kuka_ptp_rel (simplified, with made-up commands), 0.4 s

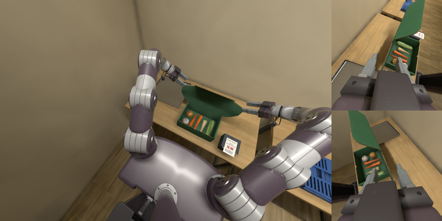R joints 24 65 -13 80 -123 -72 51, 581 -220 300, 21 78 -59, 97 -26 0, 55. L joints 22 56 4 72 -122 -72 51, 582 209 303, 21 -78 -59, -97 -26 0, 55. Torso joints 847. Base. Camera 3 34 887, 44 26 -86, 50 -87 0

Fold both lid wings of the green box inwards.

R: PTP_REL {A1 -1.21, A2 3.73, A3 1.87, A4 -1.41, A5 1.73, A6 2.96, A7 -2.05}
R: GRIP(49.3)
L: PTP_REL {A1 -1.40, A2 3.12, A3 1.97, A4 -0.40, A5 2.12, A6 3.70, A7 -2.47}
L: GRIP(52.2)
